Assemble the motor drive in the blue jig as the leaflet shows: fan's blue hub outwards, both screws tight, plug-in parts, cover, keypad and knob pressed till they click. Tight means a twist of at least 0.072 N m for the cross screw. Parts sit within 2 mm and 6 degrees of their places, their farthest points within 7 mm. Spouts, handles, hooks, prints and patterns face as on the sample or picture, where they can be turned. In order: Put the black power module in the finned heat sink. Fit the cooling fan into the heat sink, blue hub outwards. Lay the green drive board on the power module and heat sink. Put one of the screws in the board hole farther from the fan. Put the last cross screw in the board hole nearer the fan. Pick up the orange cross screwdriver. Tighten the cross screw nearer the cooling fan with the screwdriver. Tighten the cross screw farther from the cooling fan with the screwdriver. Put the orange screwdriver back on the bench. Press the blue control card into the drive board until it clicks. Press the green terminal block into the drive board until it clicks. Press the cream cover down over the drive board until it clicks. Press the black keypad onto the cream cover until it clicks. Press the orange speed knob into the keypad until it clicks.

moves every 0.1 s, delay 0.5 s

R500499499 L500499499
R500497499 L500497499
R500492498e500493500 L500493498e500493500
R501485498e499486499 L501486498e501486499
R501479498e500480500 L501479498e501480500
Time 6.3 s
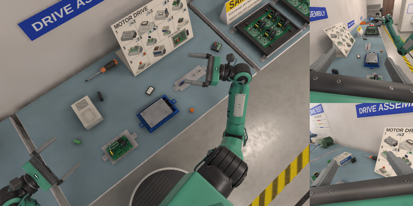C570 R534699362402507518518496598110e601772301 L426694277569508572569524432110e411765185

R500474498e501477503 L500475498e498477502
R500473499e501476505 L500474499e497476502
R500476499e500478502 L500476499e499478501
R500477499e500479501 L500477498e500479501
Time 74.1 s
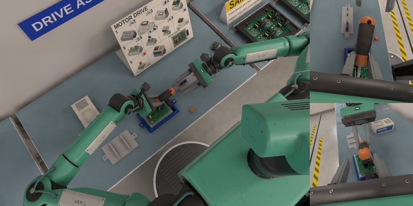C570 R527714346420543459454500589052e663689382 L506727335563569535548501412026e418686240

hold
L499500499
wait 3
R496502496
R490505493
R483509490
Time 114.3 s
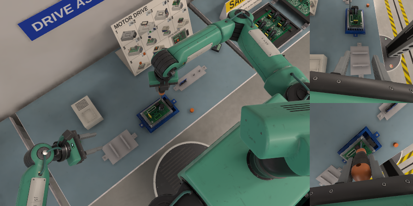C570 R509718346499600501599500514032e585679398 L446714288563569535547501412048e425662178

R502500500500452500500
R502499500500452500500
R501499500500452500500
R501500500500454500500
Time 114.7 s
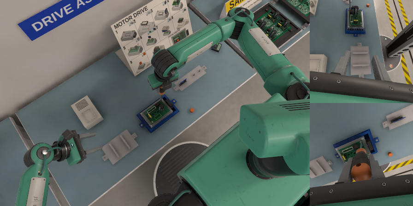C570 R509718346499600502576499565032e585676398 L446714288563569535547501412048e425662178

R502503499500463500500
R502505499500475500500
R502505500500488499500
R502505501500496499500
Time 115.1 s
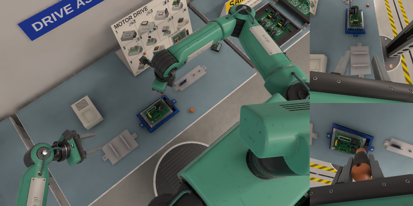C570 R509718346499600501515499599032e585673399 L446714288563569535547501412048e425662178

hold
hold
R502505500500516499500
R502505500500532499500e499505499
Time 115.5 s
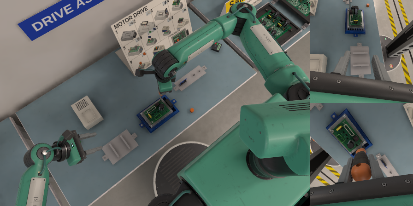C570 R509718346498600501476498597032e585672399 L446714288563569535547502412048e425662178

R502505500500538500500e499503499
R503505500500539500500e499506498
R502505500500539500500
R502505500500536500500
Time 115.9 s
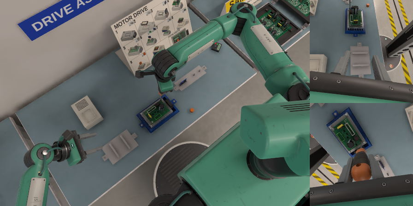C570 R509718346498600501482499598032e585673399 L446714288563569535547501412048e425662178

R502504500500523500500
hold
hold
hold
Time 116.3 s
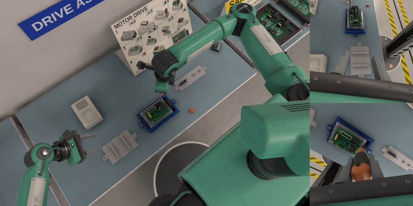C570 R509718346498600501531499595032e585674399 L446714288563569535547501412048e425662178

R502504500500520500500
R502504500499540500500
R502504500499547500500
R502504500500544500500
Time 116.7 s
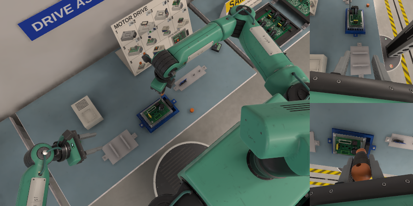C570 R509718346499600501554500584032e585675398 L446714288563569535547501412048e425662178

R501504500500529500500
R501504500
hold
hold
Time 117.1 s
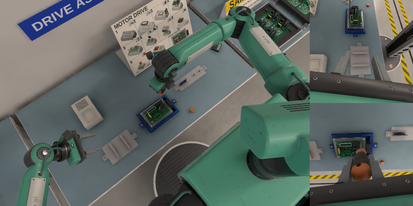C570 R509718346499600501581500559032e585678398 L446714288563569535547501412048e425662178

R502504500500511500500
R502504500500519500500
R501504500500514500500
hold
